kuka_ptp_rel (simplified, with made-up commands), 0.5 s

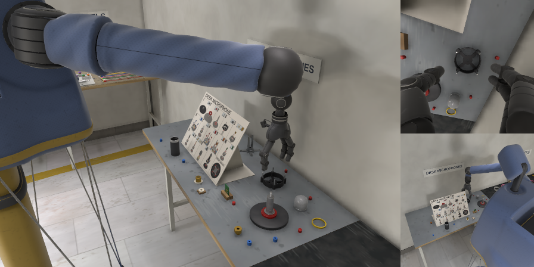R joints 81 46 -99 86 -74 -6 128, 807 -363 109, -1 0 -100, 100 4 -1, 102, tips 0 -63 177, 15 61 178, -15 61 178. Torso joints 865. Base. Camera -54 -1106 797, 49 74 -45, 82 -56 -3

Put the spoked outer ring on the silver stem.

PTP_REL {A1 -1.11, A2 -0.80, A3 -0.58, A4 -1.36, A5 1.45, A6 -0.48, A7 -1.13}
GRIP(101.8)
